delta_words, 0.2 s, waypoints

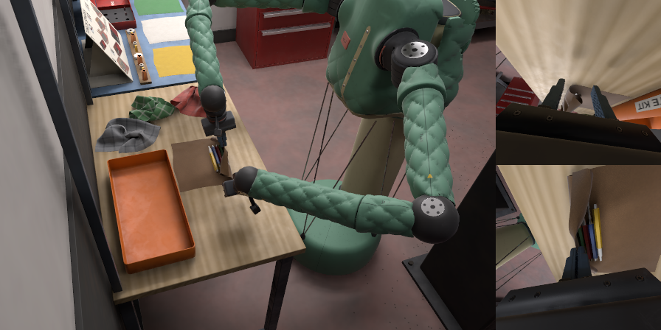R -35 1080 1154, 16 99 5, -94 17 -30, 2. L 16 1112 957, -18 82 54, -95 0 -31, 50. Base. Camera 2011, 4 72 70, 100 -5 0

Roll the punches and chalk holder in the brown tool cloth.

R left 1 up 6 tipaway 1 tipright 1 close 2 L right 0 B500500500
